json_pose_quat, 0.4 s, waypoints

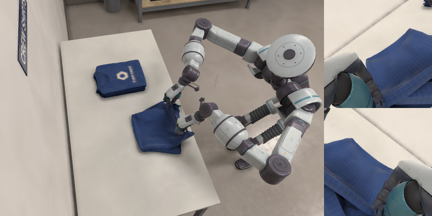R 763 -141 121, -1 0 -100, 99 10 -1, 0, tips 19 58 149, 25 69 154, 5 65 153. L 762 72 121, 0 0 -100, -100 6 0, 0, tips 23 -53 151, 24 -72 154, 6 -64 152. Base. Camera 1195 788 1509, -21 -53 -82, -96 29 6
{"right": {"position": [0.763, -0.141, 0.121], "rotation": [0.004, -0.670, -0.743, 0.004], "gripper": 0.000, "thumb": [0.019, 0.058, 0.149], "index": [0.025, 0.069, 0.154], "middle": [0.005, 0.065, 0.153]}, "left": {"position": [0.762, 0.072, 0.121], "rotation": [0.000, -0.686, 0.728, 0.000], "gripper": 0.000, "thumb": [0.023, -0.053, 0.151], "index": [0.024, -0.072, 0.154], "middle": [0.006, -0.064, 0.152]}, "base": [0.000, 0.000, 0.000]}

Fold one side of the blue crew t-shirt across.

{"right": {"position": [0.804, -0.143, 0.181], "thumb": [0.025, 0.081, 0.138], "index": [0.029, 0.047, 0.144], "middle": [0.006, 0.057, 0.149]}, "left": {"position": [0.803, 0.070, 0.181], "rotation": [0.001, -0.686, 0.728, 0.000], "thumb": [0.026, -0.081, 0.138], "index": [0.028, -0.047, 0.144], "middle": [0.006, -0.060, 0.149]}}
